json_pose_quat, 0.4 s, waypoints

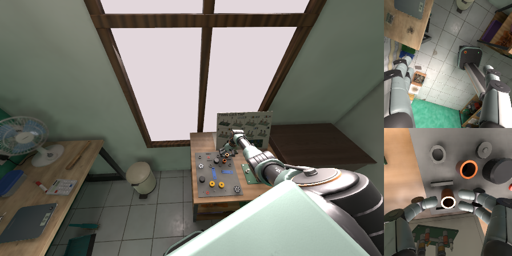R 479 -496 26, 3 7 -100, 42 91 7, 33, tips 0 -26 129, 12 25 131, -12 25 130. L 389 452 521, 1 -1 -100, 0 -100 1, 126, tips 0 75 145, 12 -74 147, -12 -74 147. Base. Head -26 46. Camera 126 -35 862, 63 -30 -72, -43 -90 0
{"right": {"position": [0.479, -0.496, 0.026], "rotation": [0.006, 0.215, 0.976, 0.036], "gripper": 0.033, "thumb": [0.000, -0.026, 0.129], "index": [0.012, 0.025, 0.131], "middle": [-0.012, 0.025, 0.130]}, "left": {"position": [0.389, 0.452, 0.521], "rotation": [0.004, 1.000, 0.000, 0.007], "gripper": 0.126, "thumb": [0.000, 0.075, 0.145], "index": [0.012, -0.074, 0.147], "middle": [-0.012, -0.074, 0.147]}, "base": [0.000, 0.000, 0.000], "head": [-0.449, 0.801]}

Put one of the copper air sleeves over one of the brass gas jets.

{"right": {"position": [0.479, -0.497, 0.021], "rotation": [0.007, 0.209, 0.977, 0.034]}, "left": {"rotation": [0.003, 1.000, 0.000, 0.008]}}
